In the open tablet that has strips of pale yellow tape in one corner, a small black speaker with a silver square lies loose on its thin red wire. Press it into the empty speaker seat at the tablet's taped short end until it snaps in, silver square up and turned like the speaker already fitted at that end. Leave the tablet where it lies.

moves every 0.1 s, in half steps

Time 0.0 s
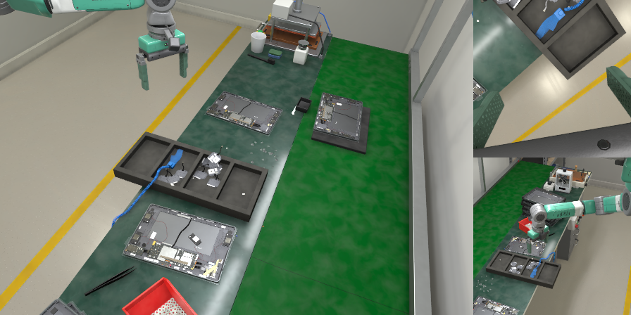C546 R460640448499600494425496434110e375578437

hold
B500495500
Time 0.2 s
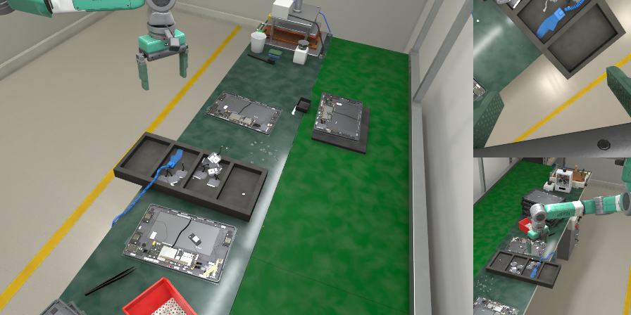C546 R460640448499600494425496434110e375578437

B500484500
B499468500
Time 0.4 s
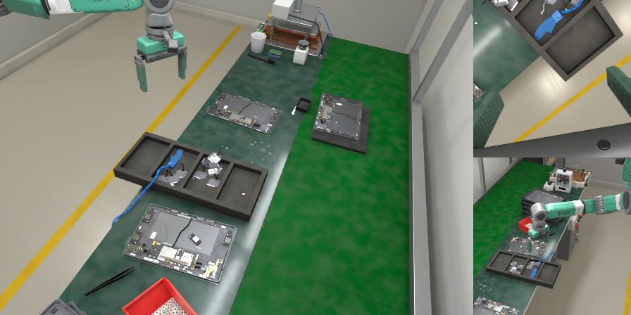C546 R458640445499600494425496434110e374578435

B499454500
B500444500
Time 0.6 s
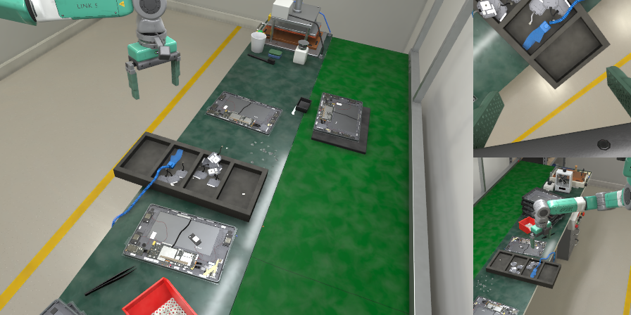C546 R455640435499600494425496434110e371578426

B500441500
B499444500
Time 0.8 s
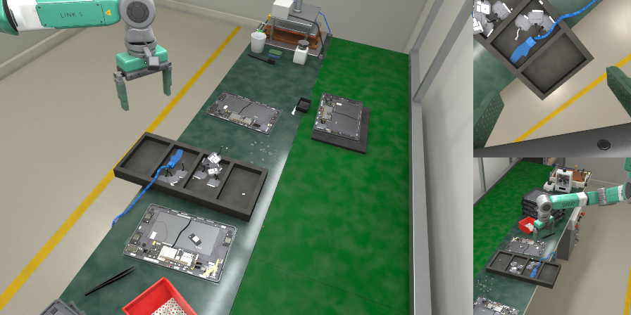C546 R450640423499600494425496434110e366578415

B499451500
B499462500
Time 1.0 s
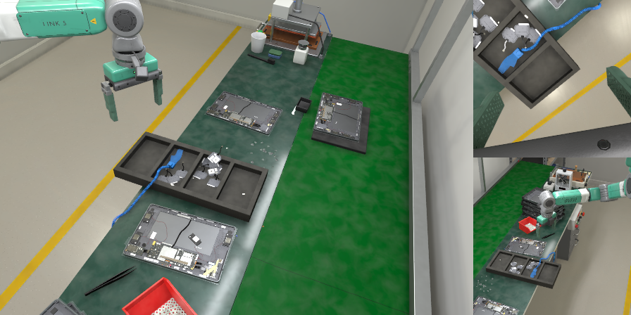C546 R447640413499600494425496434110e362578404

B500477500
hold
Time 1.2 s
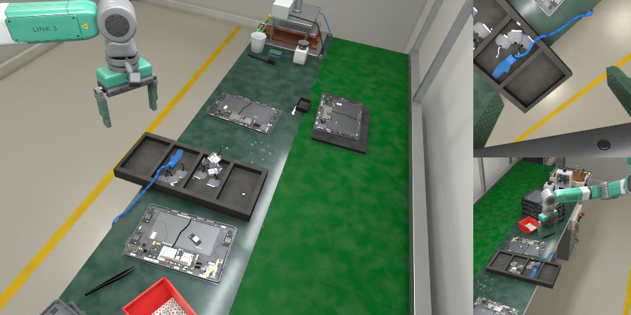C546 R445640409499600494425496434110e360578399

hold
hold
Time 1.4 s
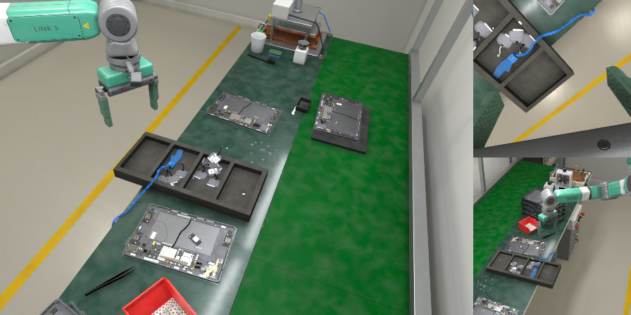C546 R445640410499600494425496434110e360578399

hold
hold
hold
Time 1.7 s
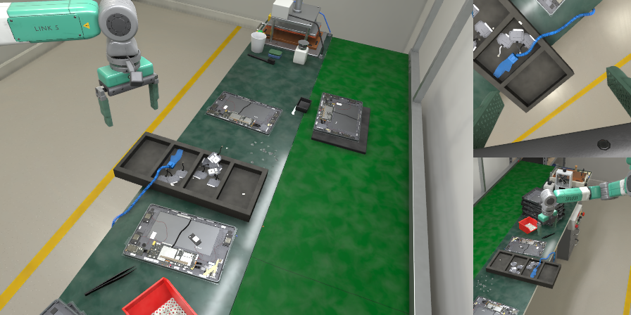C546 R445640410499600494425496434110e360578399

R502498496502508498500e497516510
R505494491502520496500e494530521
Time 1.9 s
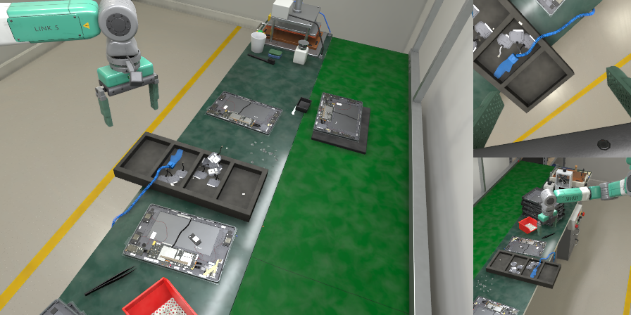C546 R446640410500600495423497436110e360579400

R509488487505540493500e492532523
R514482480507556489500e494526519
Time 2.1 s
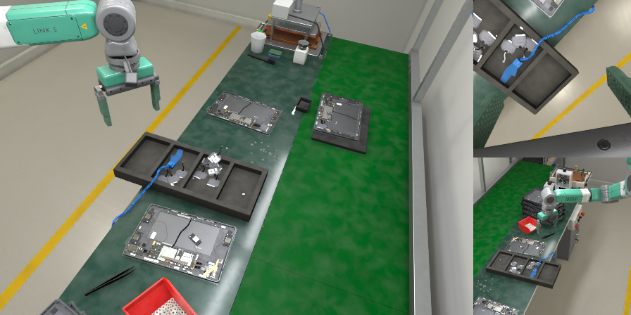C546 R446638409502600496416499446110e359582402

R514480476509564489500e493518513
R514482478511564491500e497508506
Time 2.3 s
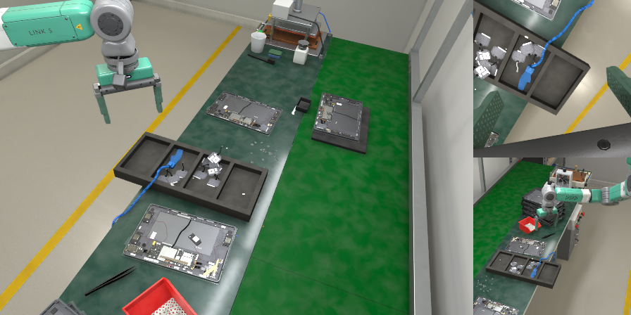C546 R448636406505600499406504467110e359584404

R516482478511564491500
R516482478513566491500
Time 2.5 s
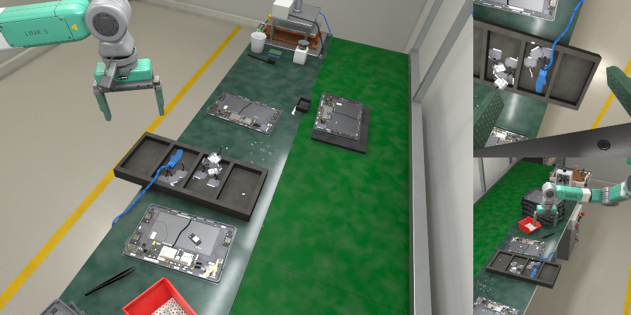C546 R450634404508600501401508491110e358585404

R514482480513564493500
R514482478515564494500
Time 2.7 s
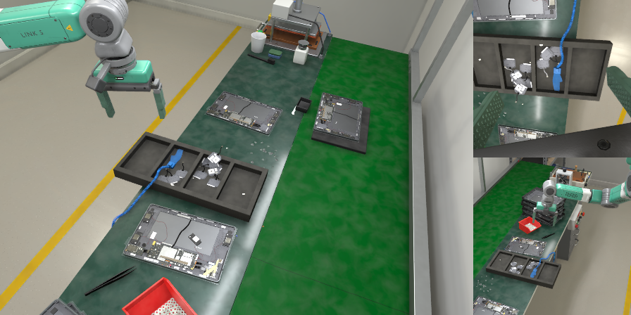C546 R451632401512599504402511515110e358586405

R516482480515564494500
R516482482517564494500
